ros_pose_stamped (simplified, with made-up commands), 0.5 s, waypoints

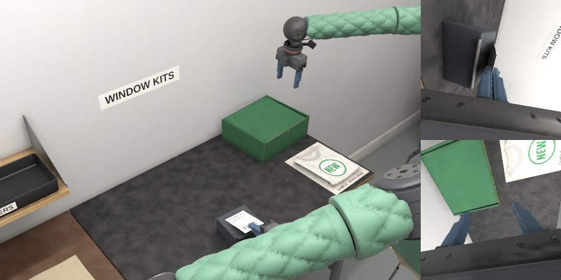R 836 -212 354, 7 0 -100, -100 -1 -7, 74. L 534 237 106, 96 -9 -26, 26 -2 97, 0. Base. Camera -202 983 1223, 63 -50 -59, -63 -78 -2
right_pose: {position: {x: 0.8362, y: -0.2117, z: 0.3543}, orientation: {x: -0.711, y: 0.702, z: -0.025, w: 0.024}}
right_gripper: {position: 0.0744}
left_pose: {position: {x: 0.5340, y: 0.2370, z: 0.1059}, orientation: {x: 0.586, y: 0.536, z: 0.410, w: 0.448}}
left_gripper: {position: 0.0000}
base: {forward: 0.0000, left: 0.0000, turn_left: 0.000}

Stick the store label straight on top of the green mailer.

right_pose: {position: {x: 0.8361, y: -0.2118, z: 0.3544}, orientation: {x: -0.711, y: 0.702, z: -0.025, w: 0.025}}
left_pose: {position: {x: 0.5437, y: 0.2358, z: 0.1642}, orientation: {x: 0.581, y: 0.532, z: 0.415, w: 0.455}}
